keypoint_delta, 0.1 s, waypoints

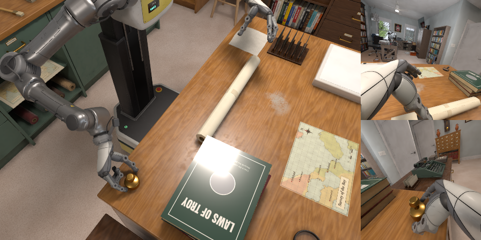R -170 833 331, 70 64 -30, -40 0 -92, 39, tips 12 11 134, 16 87 136, 7 47 80, -11 43 72. L 294 649 854, -29 66 -69, -84 17 52, 104, tips 9 10 133, 25 -113 135, 7 -113 136, -11 -113 132. Camera 857, 0 82 57, 100 0 0

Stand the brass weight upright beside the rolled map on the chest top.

R503507500499498493502498502t501501500i499497500m500500499r500500500 L500501500504499496497499501t500499501i500500500m500500500r500500500
